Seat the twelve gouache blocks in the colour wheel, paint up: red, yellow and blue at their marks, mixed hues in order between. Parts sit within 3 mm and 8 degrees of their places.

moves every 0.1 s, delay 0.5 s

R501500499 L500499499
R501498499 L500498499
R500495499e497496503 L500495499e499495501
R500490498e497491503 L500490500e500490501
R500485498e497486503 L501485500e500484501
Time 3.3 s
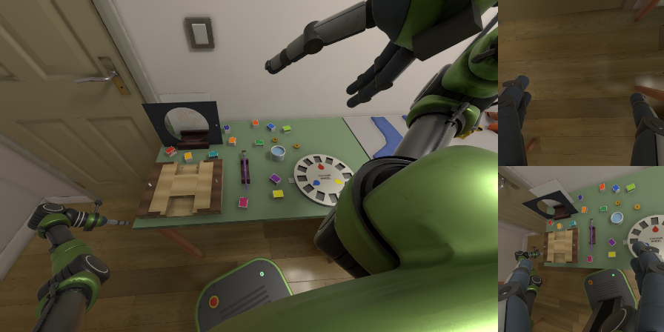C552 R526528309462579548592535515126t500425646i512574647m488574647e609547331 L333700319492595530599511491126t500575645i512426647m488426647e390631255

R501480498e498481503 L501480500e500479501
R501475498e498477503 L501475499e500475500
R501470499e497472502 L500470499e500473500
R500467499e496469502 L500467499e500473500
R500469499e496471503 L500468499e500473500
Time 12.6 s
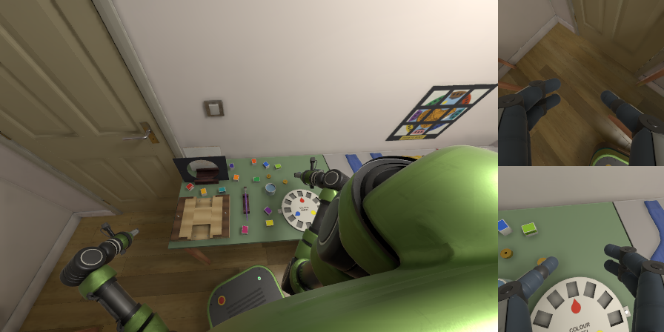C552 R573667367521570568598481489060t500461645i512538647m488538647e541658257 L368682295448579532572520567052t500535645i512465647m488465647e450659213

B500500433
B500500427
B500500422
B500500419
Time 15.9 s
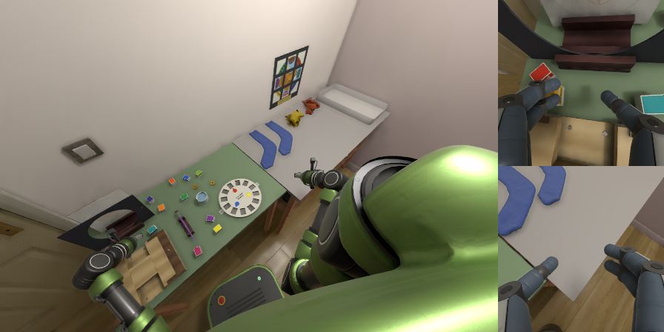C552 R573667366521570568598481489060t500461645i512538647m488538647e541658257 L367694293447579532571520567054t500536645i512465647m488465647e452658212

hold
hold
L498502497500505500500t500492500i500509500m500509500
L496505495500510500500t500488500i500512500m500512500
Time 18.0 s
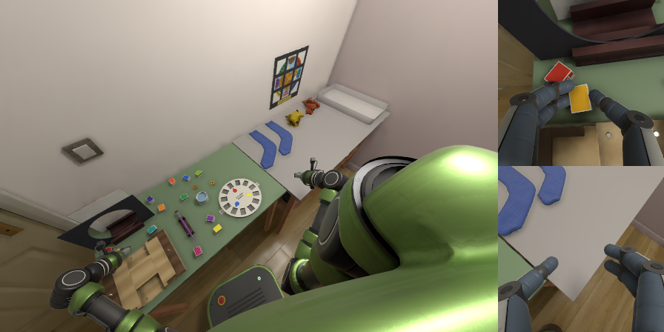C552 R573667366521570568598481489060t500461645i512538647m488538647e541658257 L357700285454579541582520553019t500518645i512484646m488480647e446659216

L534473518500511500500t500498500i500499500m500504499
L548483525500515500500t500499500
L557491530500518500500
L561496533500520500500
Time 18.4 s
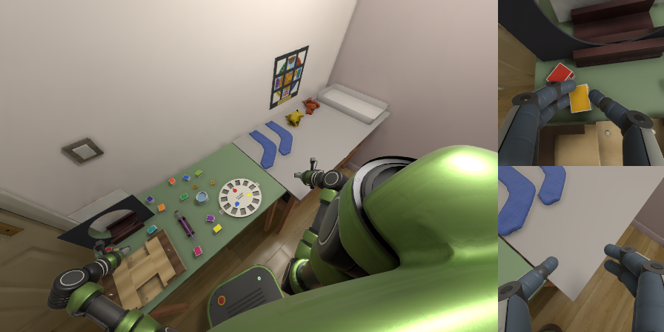C552 R573667366521570568598481489060t500461645i512538647m488538647e541658257 L358696286454579541582520553018t500518645i512485646m488480647e446659216

L562498534501521500500t500499500i500499501m500503499
L563499534501521500500
L563500534501521500500i500499500
L563500535500521500500
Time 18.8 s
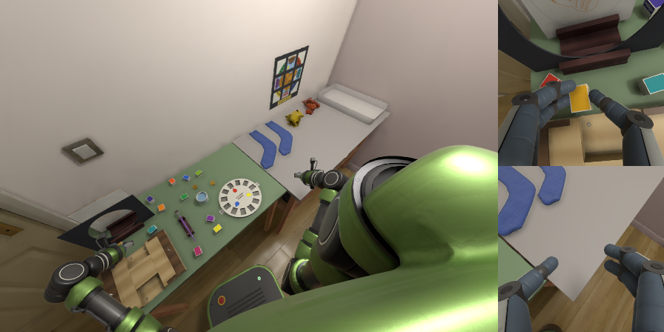C552 R573667366521570568598480489060t500461645i512538647m488538647e541658257 L369688292459579546588521542019t500519645i512485646m488480647e449659214

L563500535500522500500
L562500535500522500500t500499499i500499500
L562499535500521499500
L562499535501521499500
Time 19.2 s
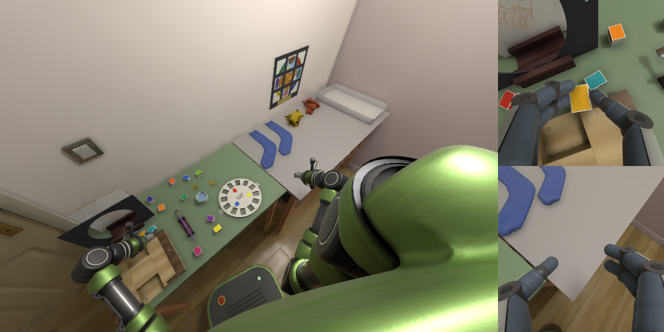C552 R573667366521570568598481489060t500461645i512538647m488538647e541658257 L389688303470579554595521521020t500519646i512484647m488481647e450658211

L563499535501521499500t500496499i500501500m500504499
L563499535501521500500t500494498i500503499m500506498
L563499535500521500500
L562499535500521500500
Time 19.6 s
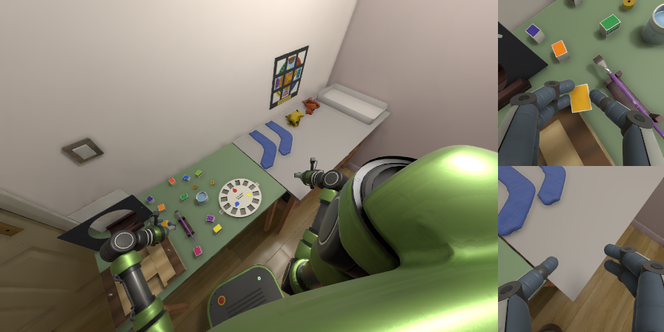C552 R573667366521570568598481489060t500461645i512538647m488538647e541658257 L408688314482579559598522501020t500519646i512483646m488481647e449658211

L562499536500521499500t500496499
L562499536500521499500t500497499
L563499536500521499500
L563499535500521500500
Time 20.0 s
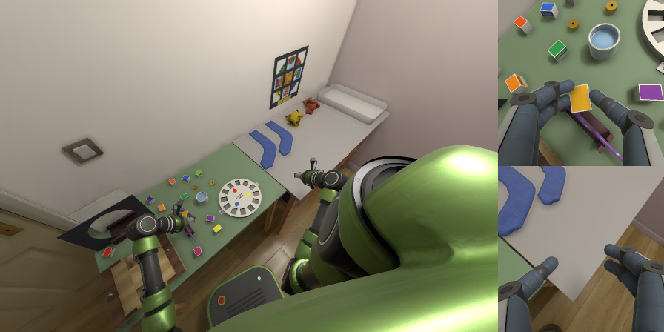C552 R573667366521570568598481489060t500461645i512538647m488538647e541658257 L431688327497579562595522476019t500518645i512484646m488481647e444659219

L563499535501521500500
L562499535501521500500
L562499535500521500500
L562499535500521500500
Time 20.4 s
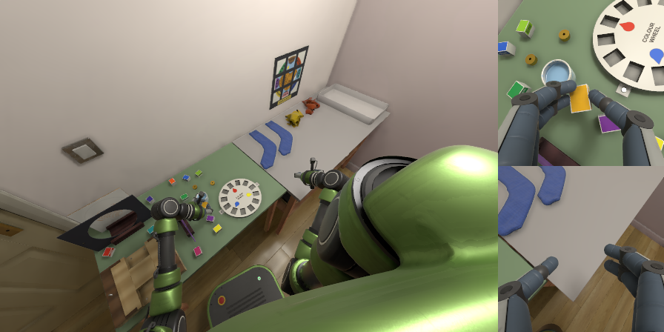C552 R573667366521570568598481489060t500461645i512538647m488538647e541658257 L452688339512579560586522454018t500518645i512486645m488481647e443658231

L562499536500521500500
L560499534500520500500
L556498532500519500500
L547501526500516499500
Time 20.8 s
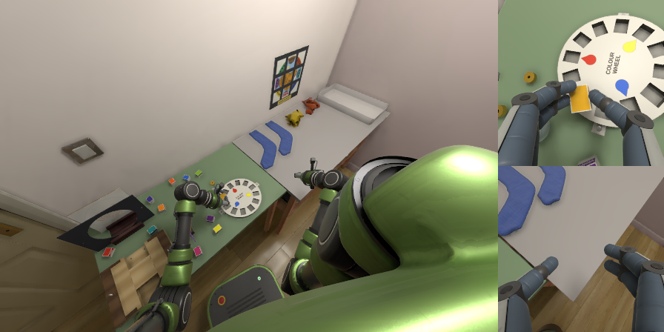C552 R573667366521570568598481489060t500461645i512538647m488538647e541658257 L473688350525579556573522435018t500518645i512486645m488481647e446653247

L535505519501512499500
L522512511501508499500
L511519505
L504519501
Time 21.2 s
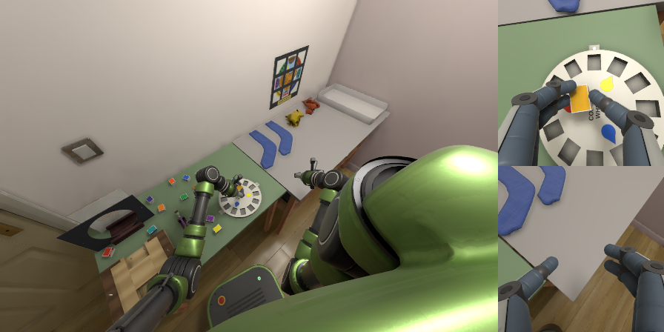C552 R573667366521571568598481489060t500461645i512538647m488538647e541658256 L493688362537579548556522420018t500518645i512486645m488481647e452644266

hold
hold
hold
hold
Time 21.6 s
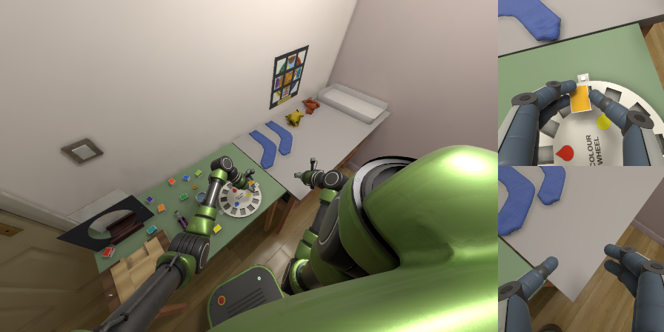C552 R573667366521571568598481489060t500461645i512538647m488538647e540658256 L505691368544579543545522413018t500518645i512486645m488481647e456637275

hold
hold
L498499499
hold
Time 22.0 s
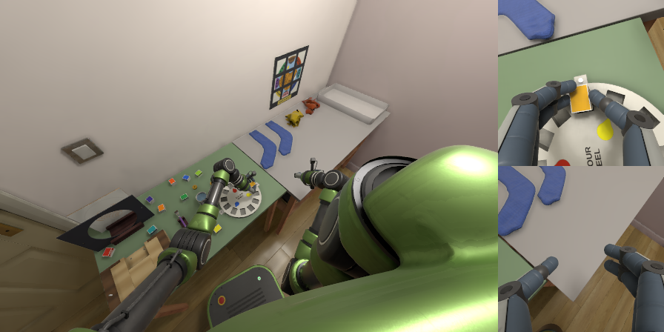C552 R573667366521571568598481489060t500461645i512538647m488538647e541658256 L506695369545579543544522413018t500518645i512486645m488481647e456637276

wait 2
L500500498500499500500
L500502497499498500500
L500504497
L499505498
L499506499
L499506499
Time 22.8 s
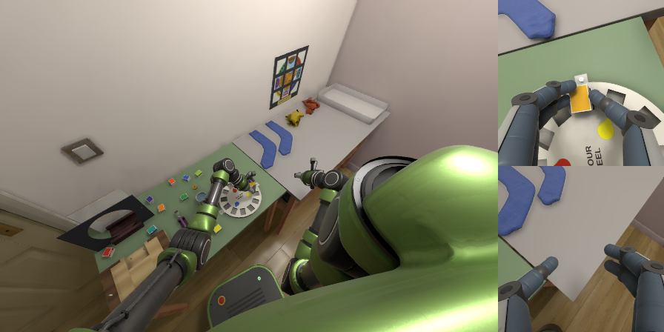C552 R573667366521571568598481489060t500461645i512538647m488538647e540658256 L505695369545579543544522413018t500518645i512486645m488481647e456637276

L500506499
L500505499
L500503499
hold
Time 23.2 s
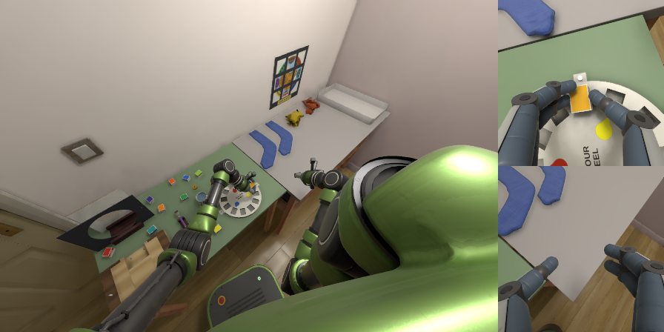C552 R573667366521571568598481489060t500461645i512538647m488538647e540658256 L505696368544579543546521414018t500518645i512486645m488481647e456637275

Lm500507498
Li500501500
hold
hold
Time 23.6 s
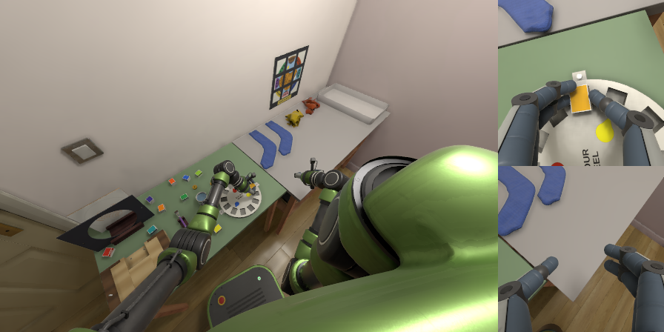C552 R573667366521571568598481489060t500461645i512538647m488538647e541658256 L505699368544579543546521414018t500518645i512486645m488481647e456637276

Lt500498500m500504499
Lt500499500i500499500m500500501
Lt500502500i500498500m500498500
Lt500503500i500496500m500497500
Lt500505500i500495500m500496499
Lt500510501i500490501m500493500
Lt500519501i500484501m500488500
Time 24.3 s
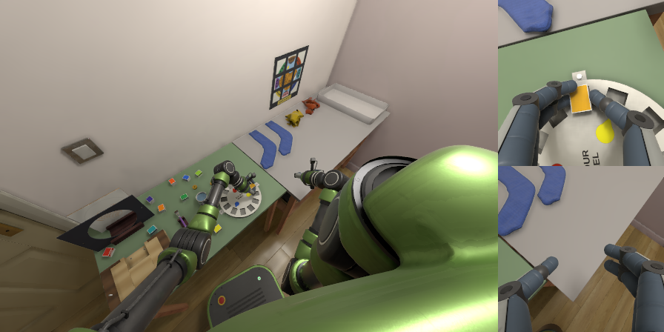C552 R573667366521570568598481489060t500461645i512538647m488538647e541658257 L505699369544579543546521414018t500519645i512486645m488480647e456636276

L499500498t500520501i500486501
Lt500519500
Lt500516500i500495500
Lt500513500
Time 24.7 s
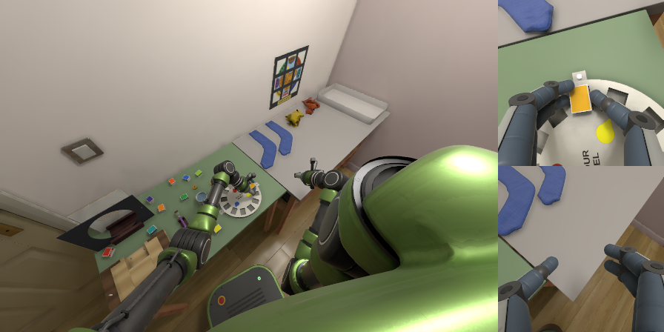C552 R573667366521571568598481489060t500461645i512538647m488538647e541658256 L505699369544579543546521414026t500521644i512481646m488476647e456636276

Lt500498500
Lt500492500
Lt500491501
hold
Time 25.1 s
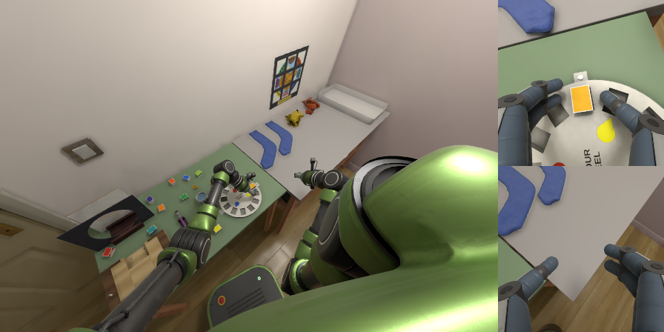C552 R573667366521570568598481489060t500461645i512538647m488538647e541658257 L505699369544579543546521414056t500541645i512467646m488467647e456636276

hold
Lt500497500
L500498499
L500496499t500497499
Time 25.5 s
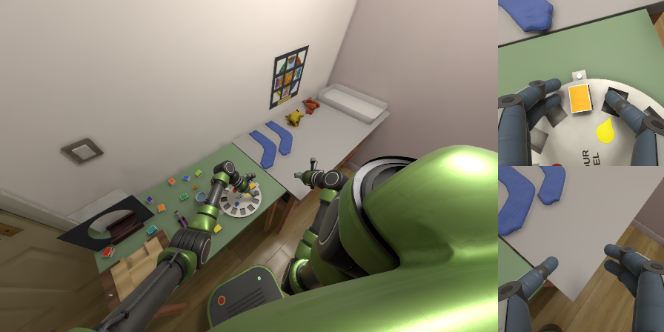C552 R573667366521570568598481489060t500461645i512538647m488538647e540658256 L505699368544579543546521414055t500538645i512466646m488466647e456637276

L500491499t500496499
L493485499501497500500
L483477500501493499500t500500501
L466476501502486499500t500501500
L449481502502479498500
L436489502503474497500t500501500
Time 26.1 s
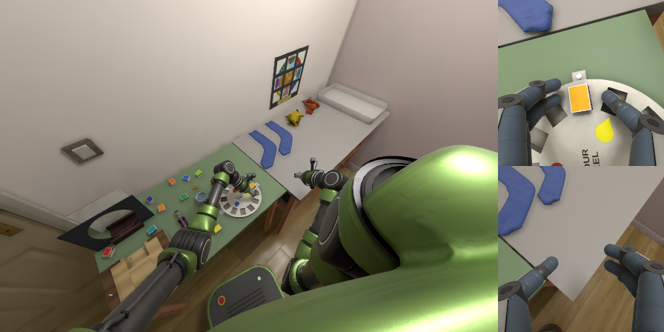C552 R573667366521571568598481489060t500461645i512538647m488538647e540658256 L505698368544579543546521414051t500535645i512466646m488466647e456637276

L430495503504471497500
L428498503504470498500
L429499504504470498500
L429499504504470498500
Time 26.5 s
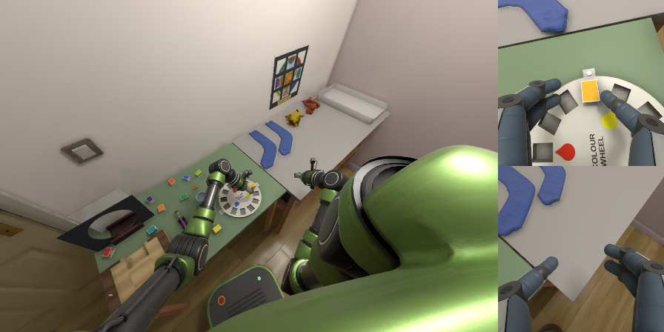C552 R573667366521571568598481489060t500461645i512538647m488538647e540658256 L499692369540578548554522419051t500534645i512466646m488466647e454640272

L429499504505470499500
L428500504505470499500
L428500504505470500500
L429500504505470500500
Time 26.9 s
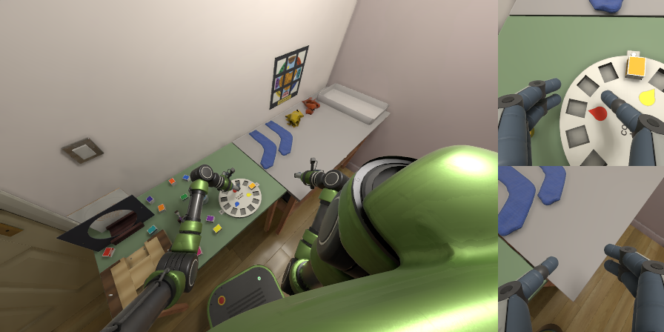C552 R573667366521570568598481489060t500461645i512538647m488538647e541658257 L473690371522575562580523444052t500535645i512466646m488466647e446648260

L429499504504470501500
L429499504504469501500
L429499505504469501500
L429499505505470502500
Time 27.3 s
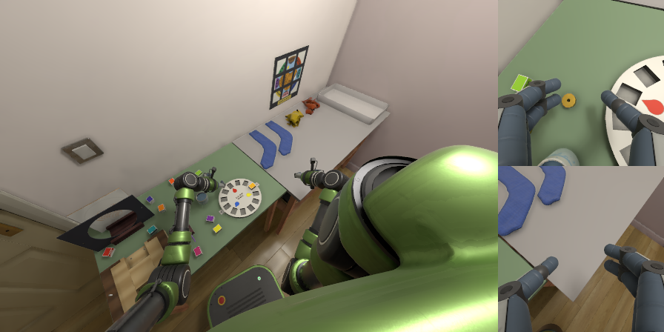C552 R573667366521570568598481489060t500461645i512538647m488538647e541658257 L449690373501572570594523475052t500535645i512466646m488466647e441651253

L429499506505470502500
L432499505504471502500
L436499505504472502500
L447500504503477502500
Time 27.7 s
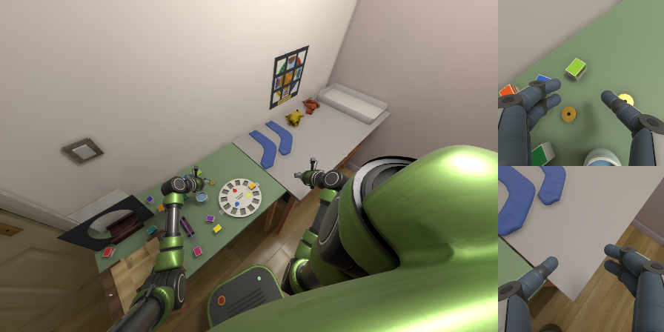C552 R573667366521570568598481489060t500461645i512538647m488538647e541658257 L425690375477569569597524509052t500535645i512466646m488466647e438652250

L460502503502483502500
L475506501501489502500
L487509500
L495509500
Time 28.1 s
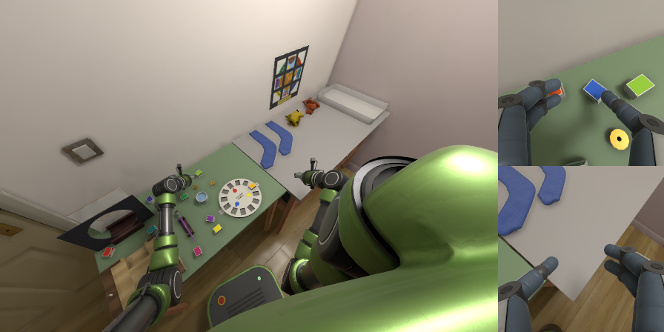C552 R573667366521570568598481489060t500461645i512538647m488538647e541658257 L402690377454565560588524541052t500535645i512466646m488466647e435651253

hold
hold
hold
hold
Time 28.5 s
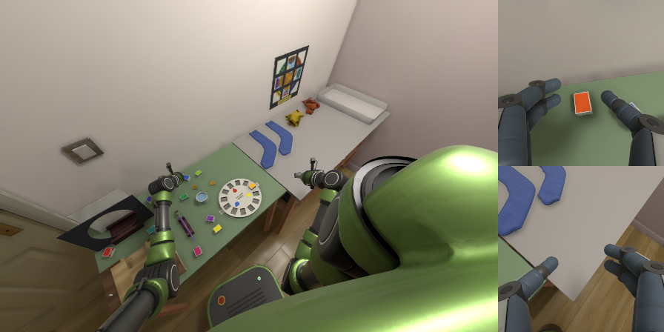C552 R573667366521570568598481489060t500461645i512538647m488538647e541658256 L391692378443563553580525555052t500535645i512466646m488466647e433649256

hold
hold
hold
L501500499
hold
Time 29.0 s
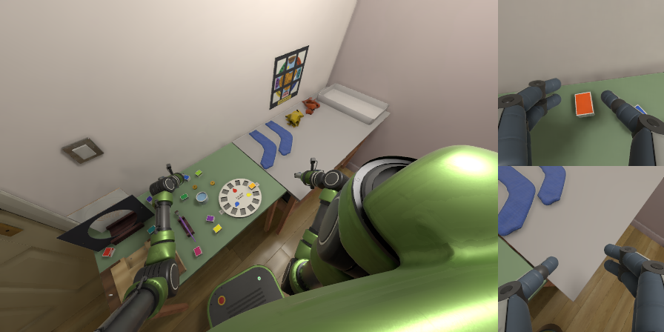C552 R573667366521570568598481489060t500461645i512538647m488538647e541658256 L391694378443563553579526555052t500535645i512466646m488466647e433649256

hold
L500507499t500492500i500508500m500509500
L500515499500502500500t500488500i500512500m500512500
L500518499t500488500i500512500m500513500
L500515499t500492500m500504500
L500509499t500496499i500503500m500504499
Lt500497500i500503500m500504500
L500501499i500501500m500502500
Lt500495499i500503499m500504499
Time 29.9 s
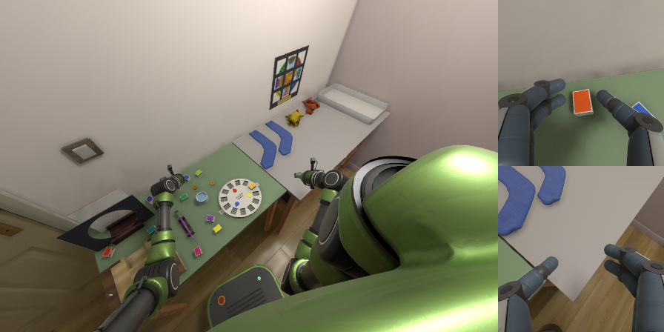C552 R573667366521570568598481489060t500461645i512538647m488538647e541658257 L391697378444563553580526554032t500525646i512476646m488476647e433649256

Lt500499500i500501500m500501500
Lt500497499i500503500m500504499
Lt500496499i500503500m500505499
Li500503499
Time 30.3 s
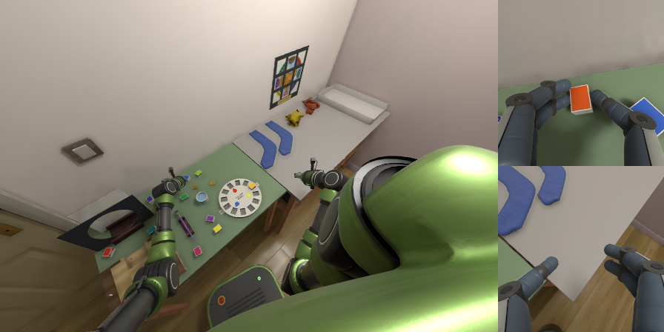C552 R573667366521570568598481489060t500461645i512538647m488538647e541658256 L391700378444563554580526554024t500521645i512480646m488480647e433649256

L500496499t500495498m500506498
L500489499t500496499i500502500
L504479499i500501500
L510469499501501500500
L523468498500504500500t500496499
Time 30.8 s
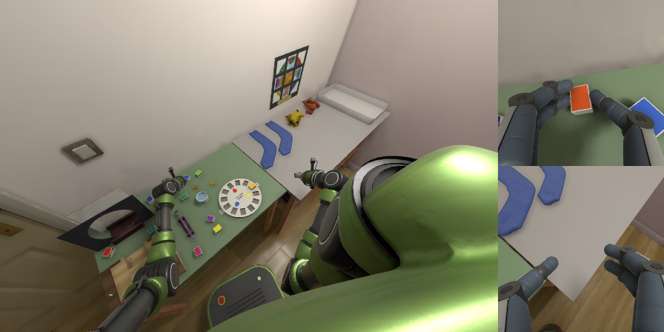C552 R573667366521570568598481489060t500461645i512538647m488538647e541658256 L391700378444563554580526554021t500519645i512482646m488481647e433649256

L537473498500507500500
L551482497500509500500
L561491497500511500500
L566496497500512500500
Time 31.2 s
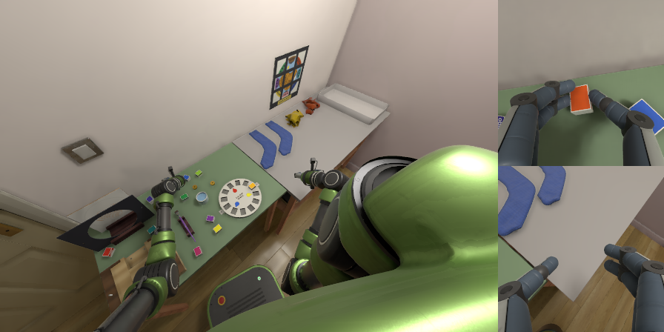C552 R573667366521570568598481489060t500461645i512538647m488538647e541658256 L391697378444563554580526554019t500518645i512484646m488481647e433649256

L568498497500512500500
L568499497500512500500
L568499497500512500500
L568499497500513500500
